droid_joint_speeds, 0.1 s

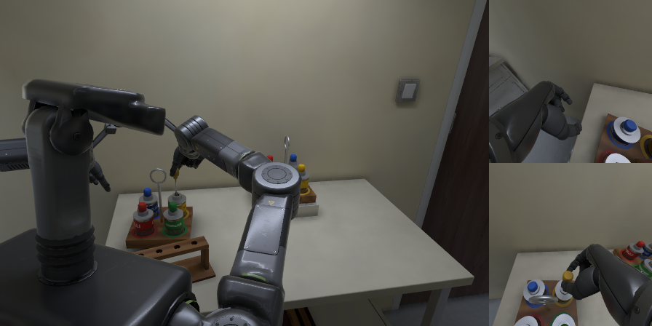R joints 109 -2 -88 60 -104 57 -106, 625 177 189, -3 46 -89, 100 6 0, 10, tips 16 28 124, 15 60 125, 7 45 62, -10 42 56, -22 42 51. L joints 130 67 -110 124 61 -95 131, 496 352 168, 41 -14 -90, -33 -94 0, 29, tips 15 -16 125, 15 -77 126, 7 -44 74, -10 -40 66, -21 -39 60. Torso joints 201. Base. Camera -221 -315 649, 87 28 -41, 32 -95 3

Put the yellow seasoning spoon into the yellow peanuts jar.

[-0.19, 0.04, -0.14, 0.12, -0.20, -0.17, 0.17, 1.00, 0.000, 0.000, 0.000, 0.000, 0.000, 0.000, 0.000, 0.000, 0.000, 0.000, 0.000, 0.000, 0.000, 0.000, 0.000, 0.00, 0.00, 0.00, 0.00, 0.00, 0.00, 0.00, 0.70, 0.000, 0.000, 0.000, 0.000, 0.000, 0.000, 0.000, 0.000, 0.000, 0.000, 0.000, 0.000, 0.000, 0.000, 0.000, 0.000, 0.000, 0.000, 0.00]
